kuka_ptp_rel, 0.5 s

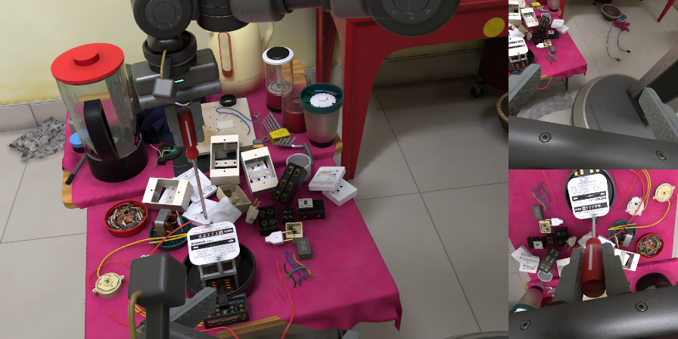R joints 10 4 23 80 -34 -92 91, 454 -374 304, -1 0 -100, 99 16 -1, 20. L joints 59 28 -103 84 -37 33 -154, 369 45 428, -45 -74 -49, -87 50 5, 110. Torso joints 773. Camera 371 296 808, -1 -75 -66, -99 8 -9

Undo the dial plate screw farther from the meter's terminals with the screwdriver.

R: PTP_REL {A1 -0.60, A2 -0.81, A3 -5.99, A4 1.11, A5 31.69, A6 -0.24, A7 35.10}
R: GRIP(0.0)
